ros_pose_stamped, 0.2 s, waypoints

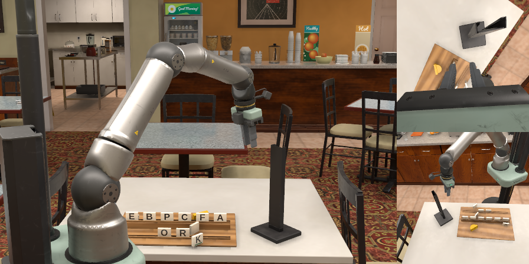R 634 233 323, 17 1 -98, 7 -100 0, 27. Base. Camera -280 -1152 729, 45 87 -22, 89 -46 -1
pose: {position: {x: 0.6341, y: 0.2331, z: 0.3233}, orientation: {x: -0.996, y: -0.035, z: -0.087, w: 0.004}}
gripper: {position: 0.0268}
base: {forward: 0.0000, left: 0.0000, turn_left: 0.000}

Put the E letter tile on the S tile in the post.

pose: {position: {x: 0.5576, y: 0.2817, z: 0.2782}, orientation: {x: -0.996, y: 0.027, z: -0.085, w: -0.004}}
base: {forward: -0.0004, left: 0.0002, turn_left: 0.000}
